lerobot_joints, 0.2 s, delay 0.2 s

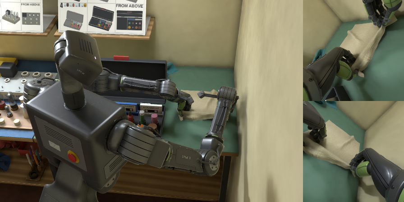R joints 42 23 -18 79 38 -75 -9, 622 -233 865, 3 1 -100, 93 38 3, 0, tips 15 45 122, 22 56 125, 5 55 124, -12 52 122, -28 54 109. L joints 68 3 -84 72 32 -75 73, 569 -72 834, 1 -1 -100, -100 2 -1, 30, tips 16 -29 123, 21 -74 125, 4 -73 125, -13 -71 122, -27 -72 110. Torso joints 403. Base. Camera -544 -718 1953, 62 46 -63, 57 -82 -4
{"right_j1.pos": 42.2, "right_j2.pos": 23.4, "right_j3.pos": -18.5, "right_j4.pos": 78.6, "right_j5.pos": 38.2, "right_j6.pos": -74.8, "right_j7.pos": -8.8, "right_grip.pos": 0, "right_thumb_x.pos": 15.2, "right_thumb_y.pos": 44.8, "right_thumb_z.pos": 121.9, "right_index_x.pos": 21.9, "right_index_y.pos": 55.9, "right_index_z.pos": 124.8, "right_middle_x.pos": 4.6, "right_middle_y.pos": 54.7, "right_middle_z.pos": 123.8, "right_ring_x.pos": -12.1, "right_ring_y.pos": 51.9, "right_ring_z.pos": 122.0, "right_little_x.pos": -27.8, "right_little_y.pos": 53.8, "right_little_z.pos": 108.7, "left_j1.pos": 68.4, "left_j2.pos": 2.7, "left_j3.pos": -83.8, "left_j4.pos": 72.4, "left_j5.pos": 31.9, "left_j6.pos": -74.6, "left_j7.pos": 73.3, "left_grip.pos": 31, "left_thumb_x.pos": 15.5, "left_thumb_y.pos": -28.9, "left_thumb_z.pos": 122.8, "left_index_x.pos": 21.2, "left_index_y.pos": -73.5, "left_index_z.pos": 125.3, "left_middle_x.pos": 4.1, "left_middle_y.pos": -73.3, "left_middle_z.pos": 124.7, "left_ring_x.pos": -12.6, "left_ring_y.pos": -70.5, "left_ring_z.pos": 121.6, "left_little_x.pos": -27.4, "left_little_y.pos": -72.2, "left_little_z.pos": 109.6, "t1.pos": 403.3, "forward.pos": 0.0, "left.pos": 0.0, "turn_left.pos": 0.0}

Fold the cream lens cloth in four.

{"right_j1.pos": 42.2, "right_j2.pos": 23.4, "right_j3.pos": -18.5, "right_j4.pos": 78.6, "right_j5.pos": 38.2, "right_j6.pos": -74.8, "right_j7.pos": -8.8, "right_grip.pos": 0, "right_thumb_x.pos": 17.1, "right_thumb_y.pos": 57.8, "right_thumb_z.pos": 116.2, "right_index_x.pos": 20.7, "right_index_y.pos": 46.7, "right_index_z.pos": 121.4, "right_middle_x.pos": 4.8, "right_middle_y.pos": 51.9, "right_middle_z.pos": 122.6, "right_ring_x.pos": -12.1, "right_ring_y.pos": 51.8, "right_ring_z.pos": 122.0, "right_little_x.pos": -27.6, "right_little_y.pos": 54.2, "right_little_z.pos": 108.7, "left_j1.pos": 68.1, "left_j2.pos": 2.7, "left_j3.pos": -84.1, "left_j4.pos": 72.7, "left_j5.pos": 31.7, "left_j6.pos": -74.8, "left_j7.pos": 73.7, "left_grip.pos": 26, "left_thumb_x.pos": 15.5, "left_thumb_y.pos": -30.2, "left_thumb_z.pos": 122.8, "left_index_x.pos": 21.3, "left_index_y.pos": -67.7, "left_index_z.pos": 124.3, "left_middle_x.pos": 4.1, "left_middle_y.pos": -70.7, "left_middle_z.pos": 124.6, "left_ring_x.pos": -12.6, "left_ring_y.pos": -66.7, "left_ring_z.pos": 121.6, "left_little_x.pos": -27.4, "left_little_y.pos": -69.3, "left_little_z.pos": 109.6, "t1.pos": 403.2, "forward.pos": -0.1, "left.pos": 0.1, "turn_left.pos": 0.0}
